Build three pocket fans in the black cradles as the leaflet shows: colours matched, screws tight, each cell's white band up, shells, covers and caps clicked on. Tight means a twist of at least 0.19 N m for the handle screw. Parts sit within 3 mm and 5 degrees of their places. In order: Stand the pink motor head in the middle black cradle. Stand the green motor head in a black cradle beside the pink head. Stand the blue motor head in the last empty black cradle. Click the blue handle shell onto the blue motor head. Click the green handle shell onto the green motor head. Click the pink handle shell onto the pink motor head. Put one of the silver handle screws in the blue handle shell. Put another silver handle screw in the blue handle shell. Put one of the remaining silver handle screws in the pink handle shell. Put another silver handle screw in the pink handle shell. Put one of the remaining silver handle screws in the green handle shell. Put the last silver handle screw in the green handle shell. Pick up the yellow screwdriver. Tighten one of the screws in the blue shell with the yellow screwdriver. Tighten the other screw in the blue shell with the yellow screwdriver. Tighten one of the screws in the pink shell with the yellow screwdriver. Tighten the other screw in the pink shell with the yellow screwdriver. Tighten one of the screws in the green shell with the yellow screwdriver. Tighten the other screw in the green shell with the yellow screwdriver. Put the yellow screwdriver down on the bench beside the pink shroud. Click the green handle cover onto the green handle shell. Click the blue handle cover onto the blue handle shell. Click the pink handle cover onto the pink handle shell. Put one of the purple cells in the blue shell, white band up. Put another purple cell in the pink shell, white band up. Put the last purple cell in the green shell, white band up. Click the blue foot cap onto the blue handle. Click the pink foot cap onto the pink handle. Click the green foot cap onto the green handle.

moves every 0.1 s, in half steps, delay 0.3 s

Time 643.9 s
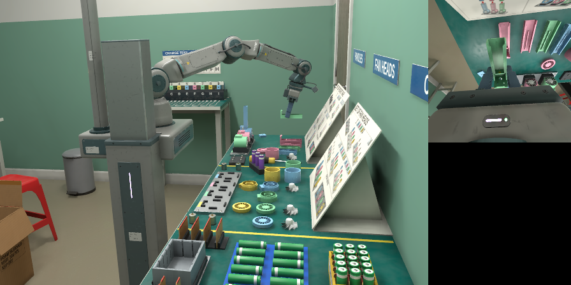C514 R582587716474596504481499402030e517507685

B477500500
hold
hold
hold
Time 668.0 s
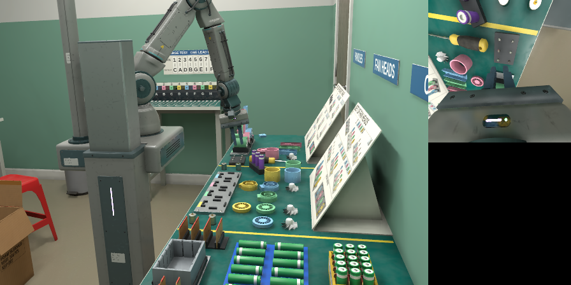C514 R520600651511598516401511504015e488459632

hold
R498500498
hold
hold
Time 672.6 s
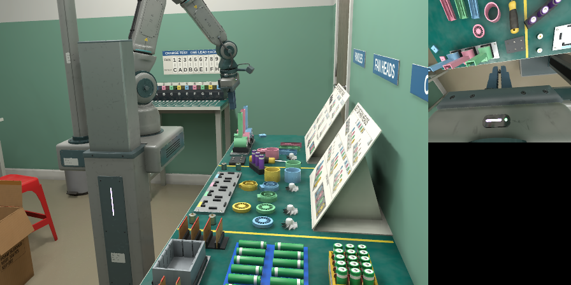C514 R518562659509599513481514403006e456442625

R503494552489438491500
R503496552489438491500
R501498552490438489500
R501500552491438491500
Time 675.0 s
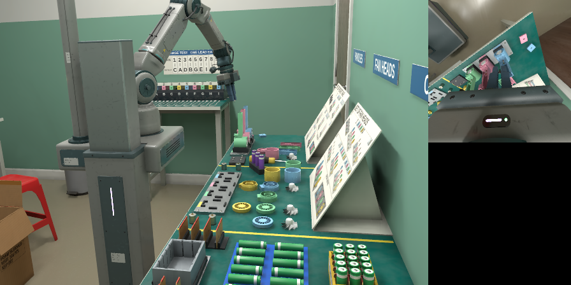C514 R522570724520598496552492585006e479467659

R516564496494474499500
R522554495
R520538495500498500500
R512518496
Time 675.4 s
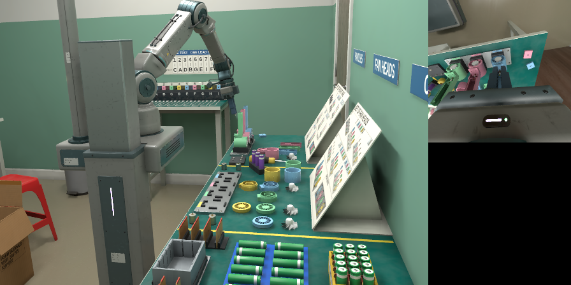C514 R523585724522597495522500598006e484474664

hold
hold
hold
R510502499
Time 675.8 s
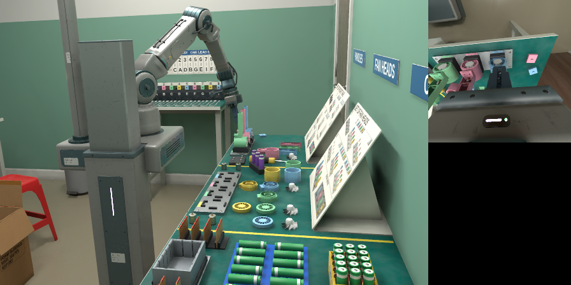C514 R526592724522597495520501598006e486478665

R518502497
R520504497
R514504498
R508506499500500498500
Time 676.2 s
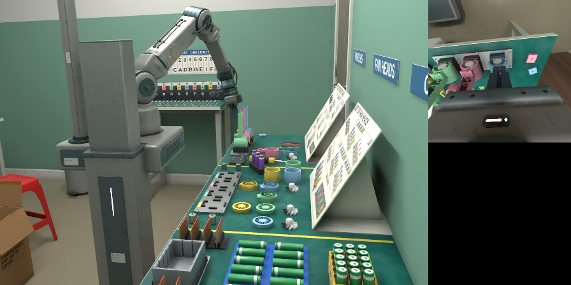C514 R527592724522597495520501598006e487478665

R504506499
R500508500
R500506500
R500504500
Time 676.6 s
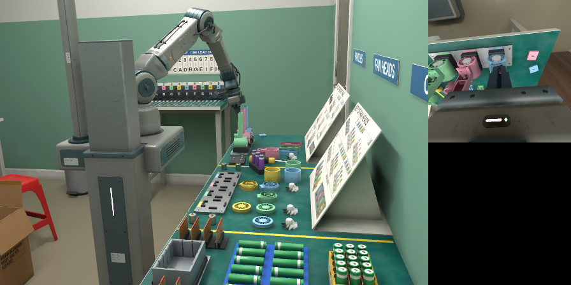C514 R530593723523597495520501598006e488479665

R500504500
R500504500
R500504500
hold
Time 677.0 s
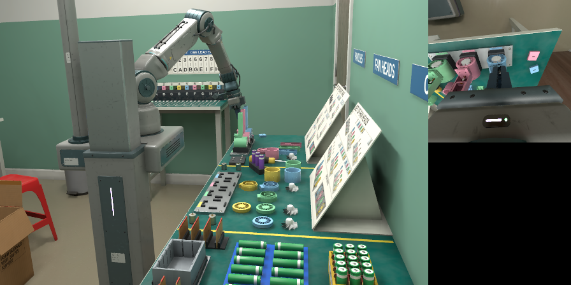C514 R530594723523597495520501598006e488480666

hold
R500500500500500500510
R500500500500500500507
hold
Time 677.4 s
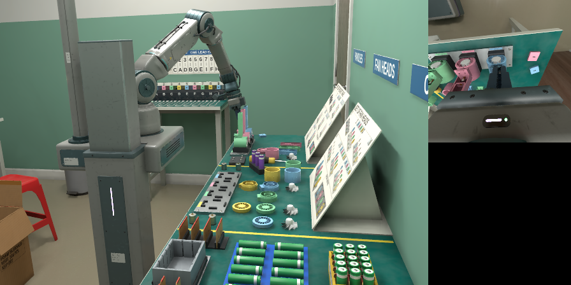C514 R530595723523597495520501598006e488480666

hold
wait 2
R490480501
R484456502500500500503
R484428504
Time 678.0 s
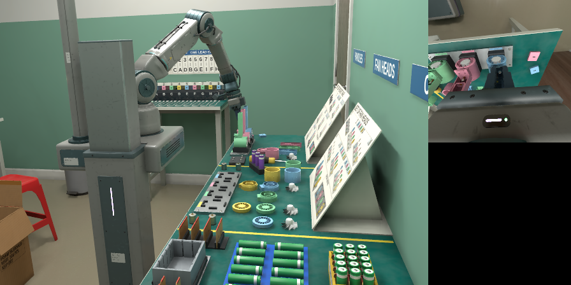C514 R530595723523597495520501598013e488480666

R490410499
R494394487500498500500
R496392468
R495412434
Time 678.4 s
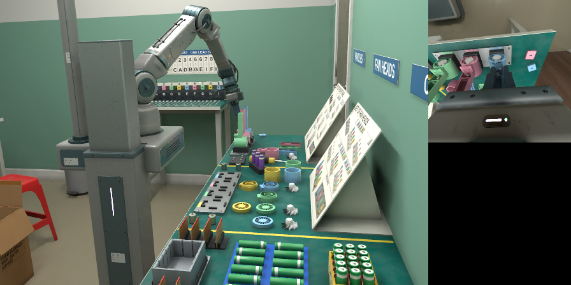C514 R527584724523597495520500598016e484473662

R494442402498498502500
R491470382
R491486378
R491496376
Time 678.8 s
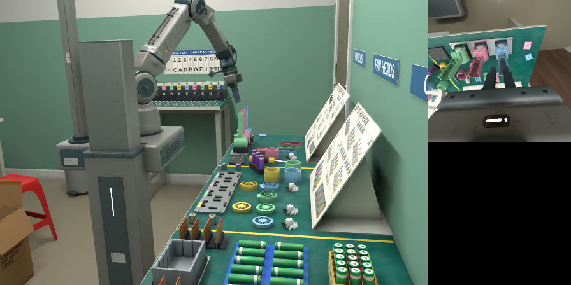C514 R526565714523597495519500598016e478459648

R492500374500498500500
R492502374
R491506376498498502500
R491524382
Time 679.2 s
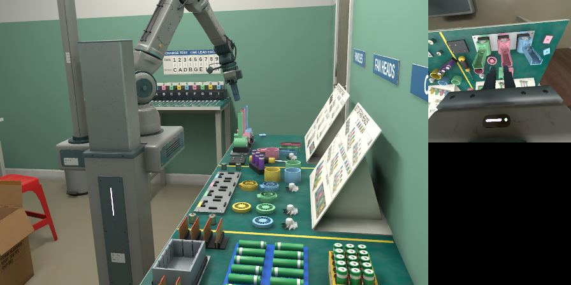C514 R524562689522597496518500598016e471449633

R493546390498498500500
R494576414
R496600444500498500500
R498614474
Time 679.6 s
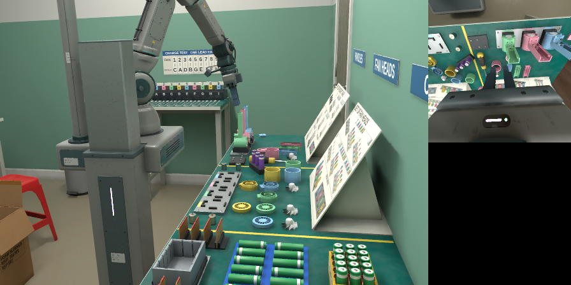C514 R523565663522598496516501599016e466444623

R499612492
R500600500
R500586500
R506570499
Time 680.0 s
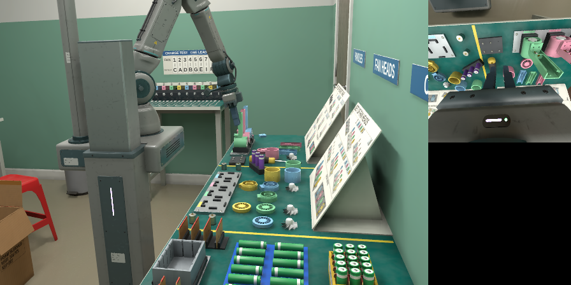C514 R522586653522598496515501599016e478452633

R508552499
R506528499
R502510500
hold
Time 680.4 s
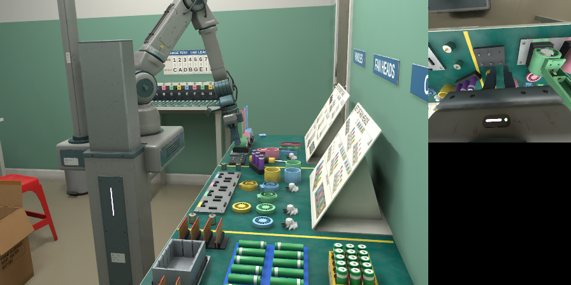C514 R522603653521598496515501599016e483463649

hold
R502512500
R506526501
R506530501
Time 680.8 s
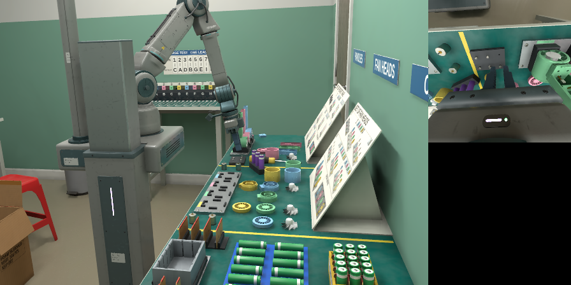C514 R523605653522598496515501599016e483464651

R506526501
R504520499
R504516499
hold
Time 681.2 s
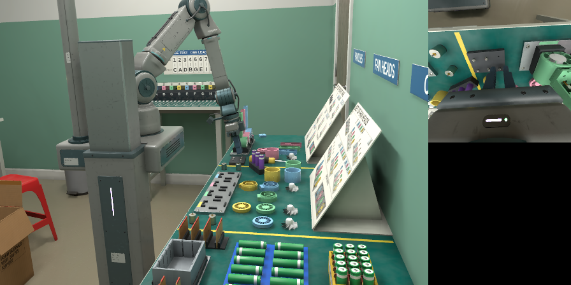C514 R524610653522598496515501599016e485469657

hold
hold
R500500500500500500484
hold
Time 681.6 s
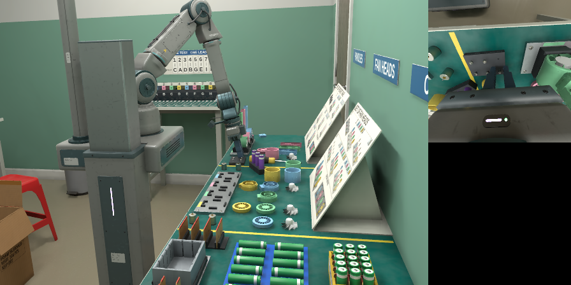C514 R525613653522598496515501599016e485471659

hold
hold
R498488500
R498466500
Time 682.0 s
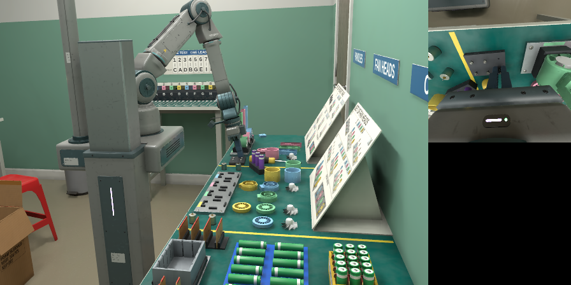C514 R525613653522598496515501599006e485472659

R500438500
R502412500
R502390500502502500500
R500376500504502499500
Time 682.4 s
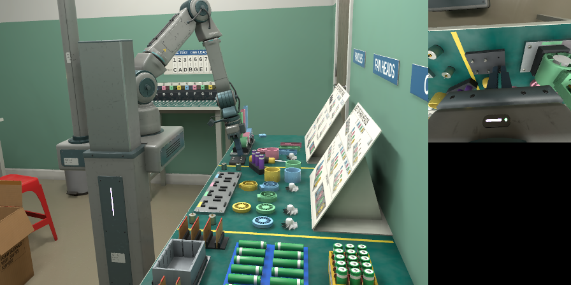C514 R524608653522597496515501599006e484465651

R499370504504502499500
R498370514504502499500
R497380539504500501500
R496398569504500501500
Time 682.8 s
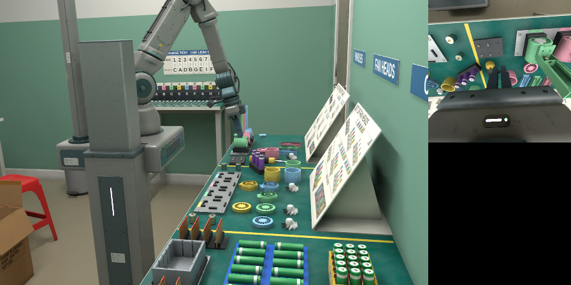C514 R525585653523597497516499599006e476449625

R496426600506502501500
R495458622
R492482632506502499500
R493496636506502499500
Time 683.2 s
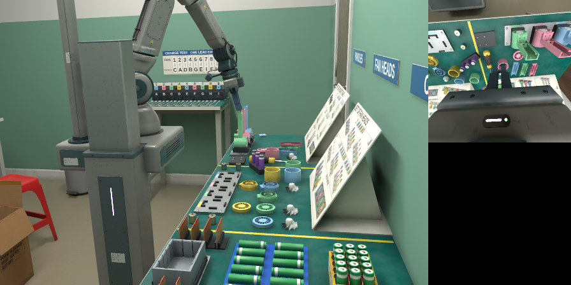C514 R524562663523597500517496599006e464444620

R493502634506500499500
R493504634506500499500
R494518630506502499500
R493538622506502499500
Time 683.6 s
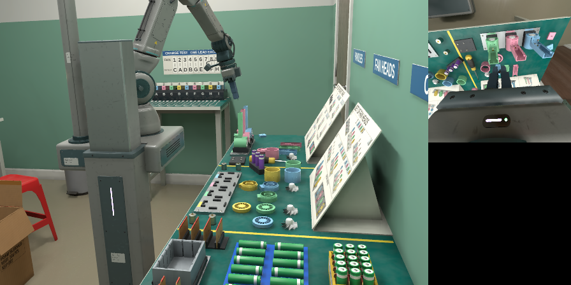C514 R523558690523597503518493598006e471449631

R495568596
R498596557504500497500
R503608524506500497500
R508602503
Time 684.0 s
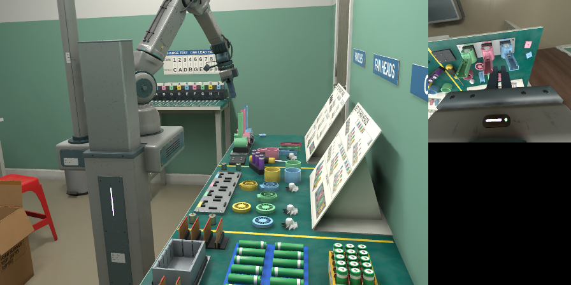C514 R521563716524597506519490598006e479459648

R516584496
R523564493
R521540493
R511518494
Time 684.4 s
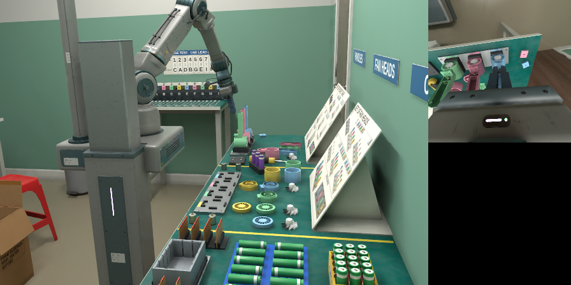C514 R522584721525597508519487597006e484469657

hold
hold
R500500500
R506502499
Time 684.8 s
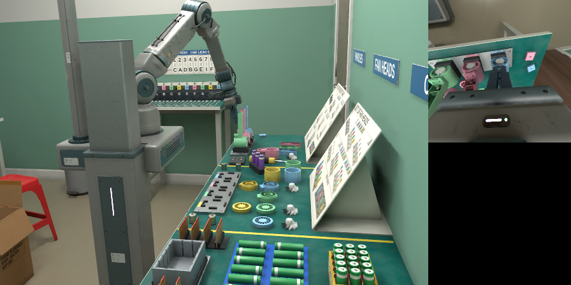C514 R525592720525597508519487597006e486472659

R514502496
R518504495
R518504495
R514504496
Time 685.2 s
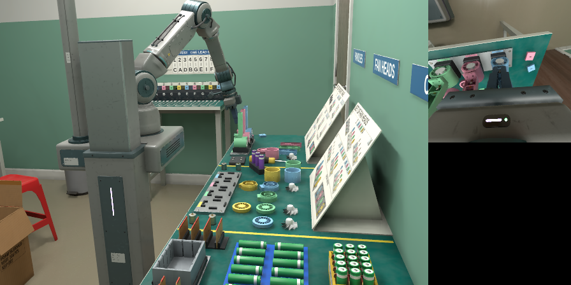C514 R526592720525597508519487597006e486472659

R506506497
R500508500
R498508500
R500506500
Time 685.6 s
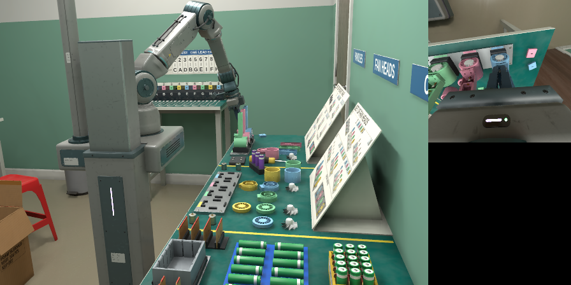C514 R529593719525597508519487597006e488474658

hold
R500504500
R500504500
hold
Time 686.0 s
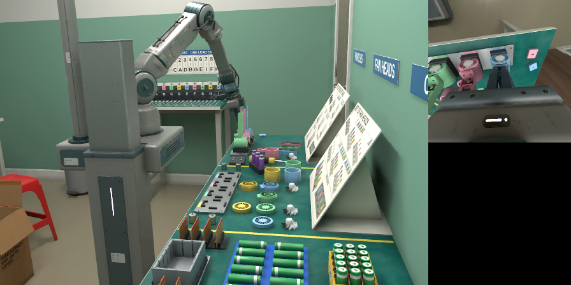C514 R529594719525597508519487597006e488474659

hold
R500502500500500500510
R500502500500500500507
hold
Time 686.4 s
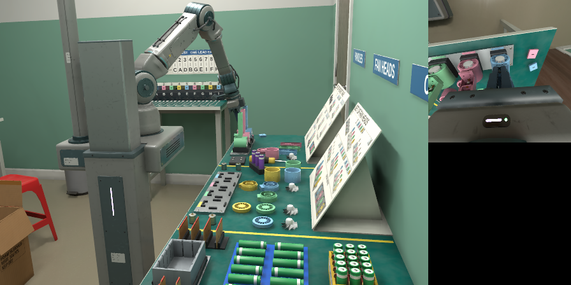C514 R529595719525597508519487597006e488474659

hold
hold
hold
R492480501e499490490
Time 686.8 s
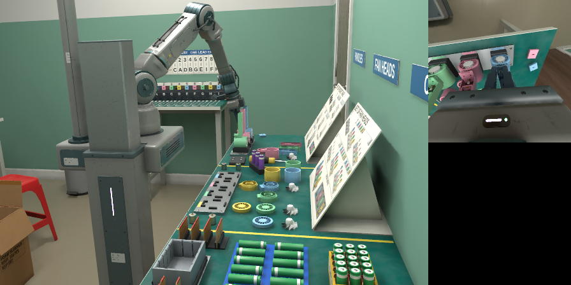C514 R529595719525597508519487597013e488474659

R484458504500504500503
R484430502500510502503
R488412500501518506500
R495398491501528508500
R497398476499534508500
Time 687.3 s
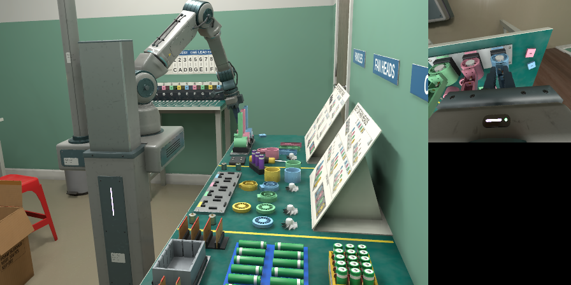C514 R527587720525597507522487597016e486470656

R491416449499536508500
R491440419499540510500
R490466398499542510500
R489484394497544508500
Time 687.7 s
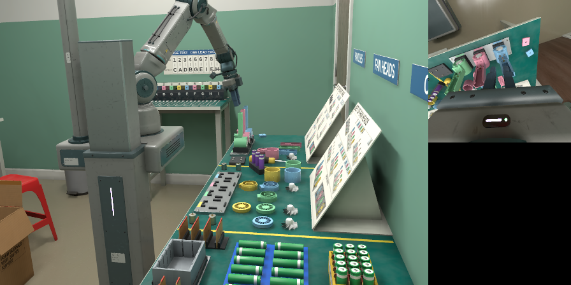C514 R525567715521598503544488589016e480460647

R487496395497546508500
R487498395497546508500
R489500393495546507500
R487502395493546505500
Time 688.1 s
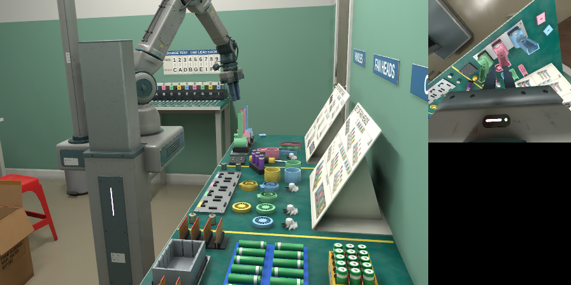C514 R523562693514599496570492571016e474452637

R485506397493546505500
R487514397495546505500
R488532403494546503500
R490554415492544503500
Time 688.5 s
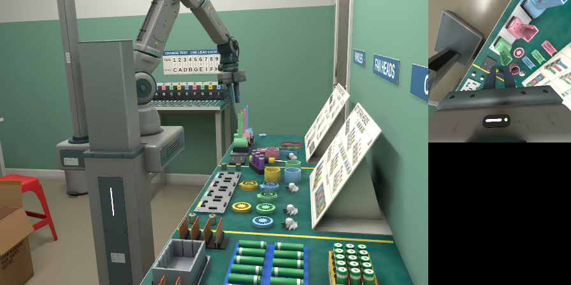C514 R520562671508599489590497544016e469447629

R491578439490542503500
R494596460490540501500
R497604480492536499500
R497602492494532499500e566556549
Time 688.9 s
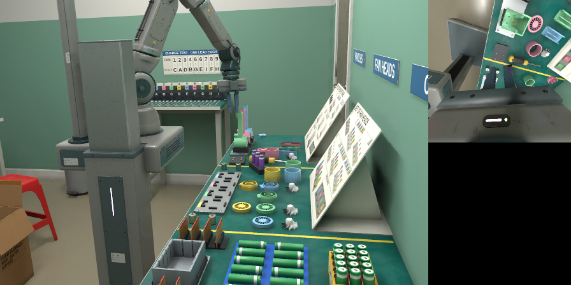C514 R518573654501599483599501513016e472448628

R497594496494526499500
R499584496496518501500
R499568496498510500500
R499554494
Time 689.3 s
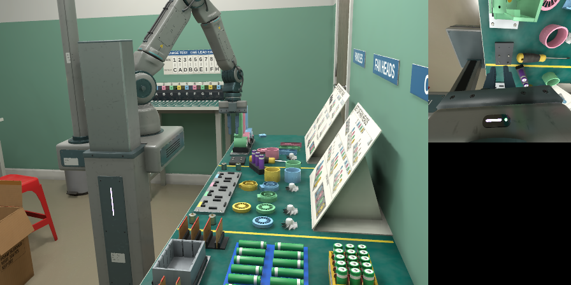C514 R517594651497597478599501489016e485459639

R499530494
hold
hold
R500512498
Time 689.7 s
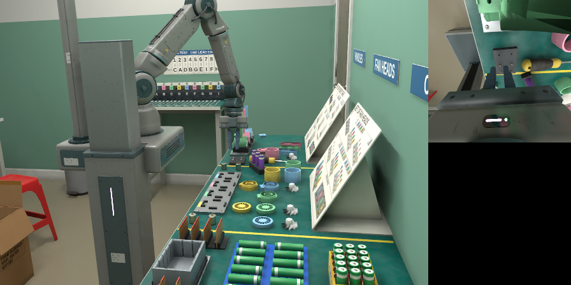C514 R517605650496597477599501485016e491467645

R499526496
R499530494
R501524494
R499520496
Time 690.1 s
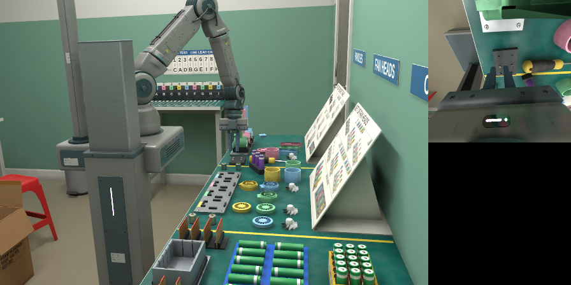C514 R517608649496597477599501485016e493469646

R500516498
R500508498
hold
hold
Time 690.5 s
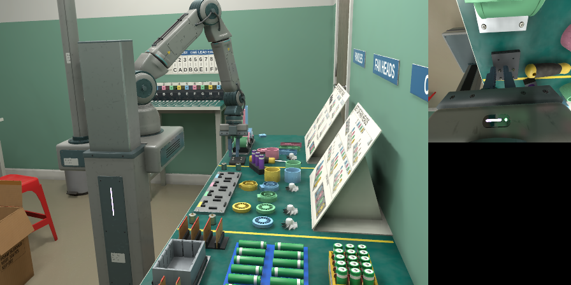C514 R517612648496597477599501485016e495472648

hold
R500500500500500500484
hold
hold
hold
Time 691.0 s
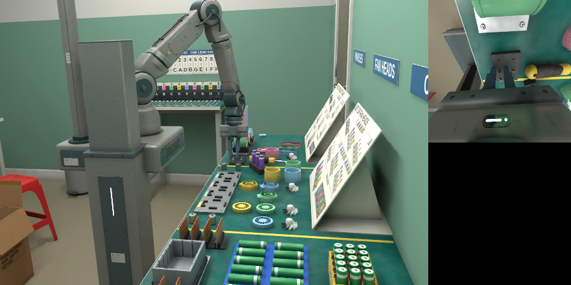C514 R517613648496597477599501485016e495472648

R500496500
R500480500500498500500
R500458500500494500500
R500434502502486500500
